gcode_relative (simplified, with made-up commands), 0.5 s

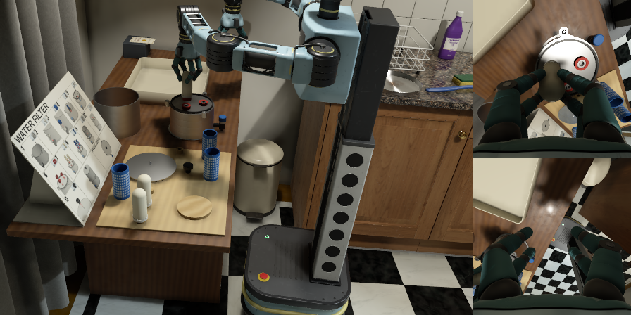R 379 -297 1041, 0 1 -100, -87 -49 -1, 55, tips 18 -36 131, 19 36 131, -19 36 131, -19 -36 131. L 499 -61 996, 0 0 -100, -87 50 0, 15, tips 19 15 131, 19 -17 131, -19 -15 131, -19 15 131. Base. Camera 193 1479 1681, 6 -84 -54, -99 -12 7

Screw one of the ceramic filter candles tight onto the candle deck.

T1 G91 G1 X0.0 Y0.0 Z0.0 A0.0 B0.0 C0.0 S55.6
T2 G91 G1 X0.0 Y0.2 Z-0.1 A0.0 B0.0 C-1.7 S35.2
T2 M100 (thumb) -0.1 17.0 1.4
T2 M100 (index) -0.5 -18.9 3.0
T2 M100 (middle) -0.5 -18.5 2.9
T2 M100 (ring) -0.5 19.0 2.9
